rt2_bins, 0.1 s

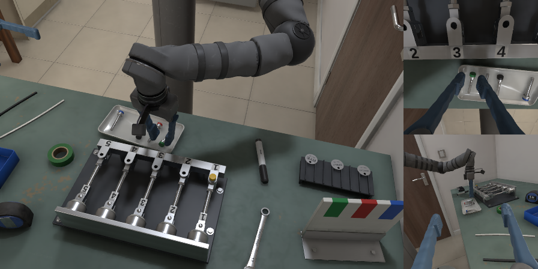R 451 -270 158, 16 98 -8, 99 -16 -2, 124. L 515 181 54, -12 2 -99, -8 -100 -1, 25. Camera 1017 443 738, -61 -19 -77, -34 94 4

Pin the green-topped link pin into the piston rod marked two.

0 128 128 128 128 128 128 0 128 128 128 129 129 128 203
